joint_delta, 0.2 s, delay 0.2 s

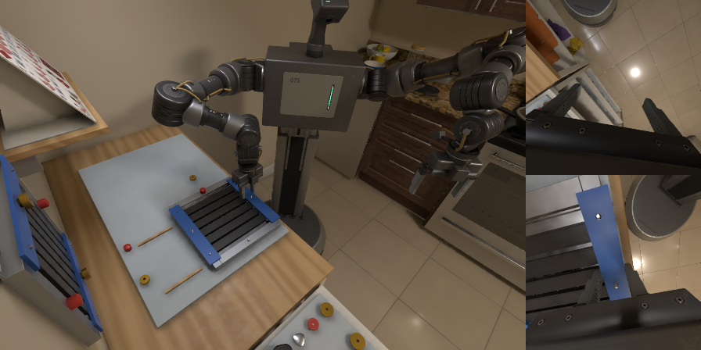R joints 98 29 -115 134 -70 -10 146, 376 -206 901, 0 0 -100, -71 70 0, 39. L joints 134 38 -131 102 -73 30 146, 518 345 1119, 0 0 -100, 0 100 0, 110. Torso joints 752. Base. Camera 1080 -122 1621, -75 -3 -66, -8 100 4

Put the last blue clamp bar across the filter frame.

R496500499497500497497513 B500500500
